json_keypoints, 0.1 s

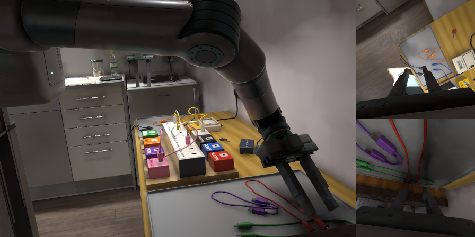R 697 -406 49, 10 -79 -60, 99 13 0, 45. L 397 491 213, -1 0 -100, 94 -35 -1, 46. Base. Camera 334 -862 400, 16 95 -26, 98 -18 -6
{"right": {"points": [685.5, -311.4, 121.8, 664.9, -410.5, 49.6, 729.6, -402.3, 49.4]}, "left": {"points": [398.1, 491.0, 332.7, 428.1, 479.6, 212.6, 366.8, 502.7, 212.9]}, "base": [0.0, 0.0, 0.000]}

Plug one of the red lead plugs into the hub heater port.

{"right": {"points": [685.7, -311.3, 117.4, 665.1, -410.3, 45.1, 729.8, -402.1, 44.9]}, "left": {"points": [398.2, 491.0, 332.7, 428.2, 479.7, 212.5, 366.9, 502.8, 212.9]}, "base": [0.0, -0.1, 0.000]}
